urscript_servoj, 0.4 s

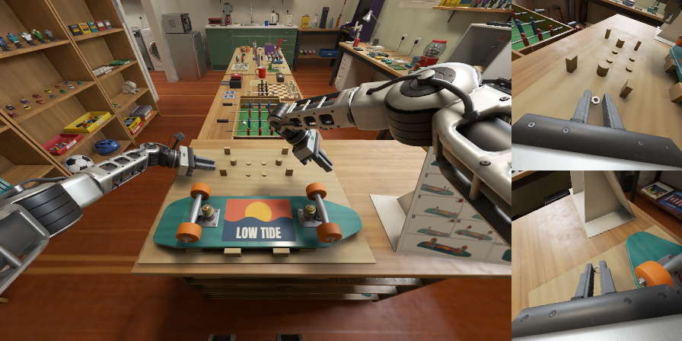R joints 96 6 -128 57 -86 108 153, 502 -222 112, -23 -73 -64, -95 31 0, 12. L joints 58 32 -71 43 -41 58 -96, 603 168 22, 27 -84 -47, -95 -31 0, 22. Torso joints 457. Base. Head 0 45. Camera 121 0 473, 71 0 -71, 0 -100 0
servoj([1.6715, 0.0982, -2.2306, 0.9968, -1.4957, 1.8800, 2.6687]) # right
rq_move(227) # right
servoj([1.0148, 0.5650, -1.2320, 0.7426, -0.7223, 1.0180, -1.6679]) # left
rq_move(204) # left
set_torso([0.457])
set_base([0.000, 0.000, 0.0000])
set_head([-0.0019, 0.7859])

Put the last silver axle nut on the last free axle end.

servoj([1.6710, 0.0977, -2.2307, 0.9954, -1.4958, 1.8802, 2.6679]) # right
rq_move(255) # right
servoj([1.0137, 0.5627, -1.2313, 0.7381, -0.7219, 1.0193, -1.6710]) # left
rq_move(255) # left
set_head([-0.0042, 0.7844])
